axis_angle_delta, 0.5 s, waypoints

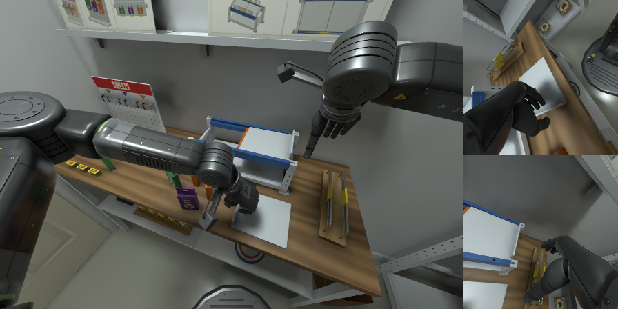R 443 -218 272, 0 0 -100, 77 -64 0, 96, tips 15 -12 123, 21 106 124, 4 106 125, -13 107 122, -28 104 102. L 369 -13 77, 27 26 -93, 14 94 31, 26, tips 15 -26 124, 21 -68 126, 4 -67 125, -13 -68 122, -28 -70 110. Base. Head 0 37. Camera 131 -1 521, 73 0 -68, 0 -100 0

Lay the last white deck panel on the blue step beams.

right position: 0.0 0.0 0.0; thumb: 0.0 0.0 0.0; middle: 0.0 0.0 0.0
left position: 0.9 -0.4 1.5; rotation: -0.01 0.14 0.99 37.2; gripper: 2.6; thumb: 0.0 0.1 0.0; index: -0.1 0.0 0.0; middle: 0.0 0.0 0.0; ring: 0.0 0.0 0.0; little: 0.0 0.0 0.0
base: 0.0 0.0 0.0
head: 0.0 -0.1
